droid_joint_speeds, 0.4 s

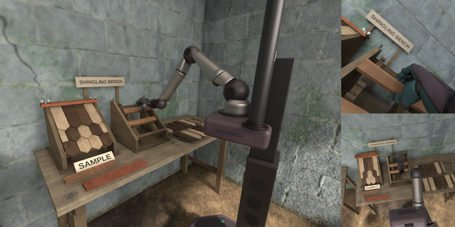R joints 15 59 18 95 6 -54 -19, 741 -28 989, 67 -10 -73, 73 -10 68, 30, tips 14 25 124, 20 70 125, 4 70 125, -13 69 122, -28 67 109. Torso joints 770. Base. Camera -134 812 1264, 55 -80 -25, -81 -58 4

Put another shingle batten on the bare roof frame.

[-0.03, 0.11, -0.01, -0.09, 0.01, -0.04, -0.02, 0.84, 0.000, 0.000, 0.000, 0.000, 0.000, 0.000, 0.000, 0.000, 0.000, 0.000, 0.000, 0.000, 0.000, 0.000, 0.000, -0.001, 0.000, 0.000, 0.000]
